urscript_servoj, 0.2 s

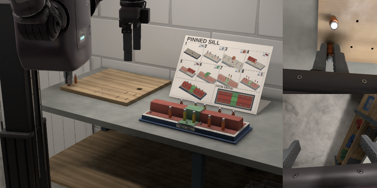R joints 1 137 27 126 -75 52 145, 349 -271 434, 0 0 -100, 0 100 0, 110. L joints 58 130 -147 89 -8 21 -60, -149 606 41, 0 0 -100, 91 -41 0, 11. Torso joints 842. Base. Camera 593 -1474 746, -17 93 -33, 98 18 -1
servoj([0.0206, 2.3942, 0.4748, 2.1925, -1.3080, 0.9086, 2.5234]) # right
rq_move(0) # right
servoj([1.0154, 2.2748, -2.5586, 1.5475, -0.1383, 0.3748, -1.0498]) # left
rq_move(230) # left
set_torso([0.842])
set_base([0.000, 0.000, 0.0000])

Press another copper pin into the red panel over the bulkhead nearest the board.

rq_move(255) # left
